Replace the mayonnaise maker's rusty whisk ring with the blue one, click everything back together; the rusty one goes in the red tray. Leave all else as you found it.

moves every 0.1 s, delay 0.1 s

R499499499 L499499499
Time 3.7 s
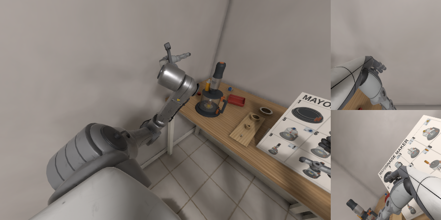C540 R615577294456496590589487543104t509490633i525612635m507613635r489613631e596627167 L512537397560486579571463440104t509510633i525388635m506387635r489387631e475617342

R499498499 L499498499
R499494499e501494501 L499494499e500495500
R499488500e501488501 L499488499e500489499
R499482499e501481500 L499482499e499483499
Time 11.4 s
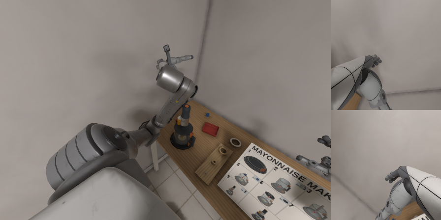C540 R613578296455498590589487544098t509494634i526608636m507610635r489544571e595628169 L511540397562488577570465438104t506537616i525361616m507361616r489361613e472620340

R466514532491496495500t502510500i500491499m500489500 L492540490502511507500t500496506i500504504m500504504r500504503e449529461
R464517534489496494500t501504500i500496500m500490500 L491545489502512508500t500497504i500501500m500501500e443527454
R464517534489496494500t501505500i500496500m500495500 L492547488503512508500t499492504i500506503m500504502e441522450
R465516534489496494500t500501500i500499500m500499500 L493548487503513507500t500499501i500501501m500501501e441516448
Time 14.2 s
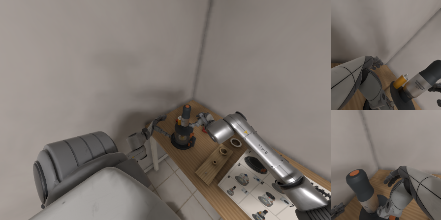C540 R541619367449570549570500572068t512509634i526593635m507593635r489544571e600595252 L502638374597521514514500401104t507527626i525369622m507369623r489368619e404628274

R500498496
R500498497
hold
hold
R495507501e499495505 L507508498
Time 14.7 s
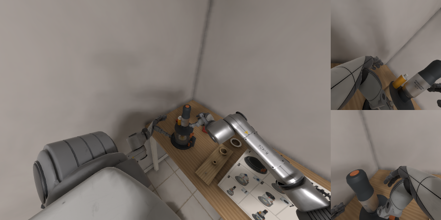C540 R541619366449570549570500572068t512509634i526593635m507593635r489544571e600595252 L503638374597521514514500401104t507527626i525369622m507369623r489368619e404628274

R490516503e497493508 L516518497
R487522504 L522525497
R485525505499499500500 L525527497
R484525507 L528525498
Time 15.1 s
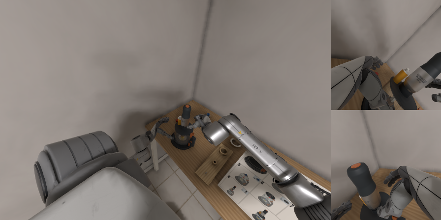C540 R537626368449571549569500572068t512509634i526593635m507593635r489544571e597595255 L510646373597521514514500401104t507527626i525369622m507369623r489368619e414635272

R484522509 L529521499500500500500
R487517508 L527514500
R490512506 L523508501
R494508504 L517504501
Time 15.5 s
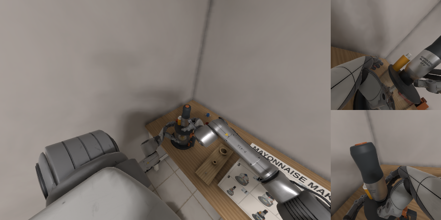C540 R531635372449571548569501573068t512509634i526593636m507593635r489544571e590598258 L521654374597520514514500401104t507528625i525369622m507369623r489368619e427640272

R495505503 L511502500
L505501499
hold
R500499498
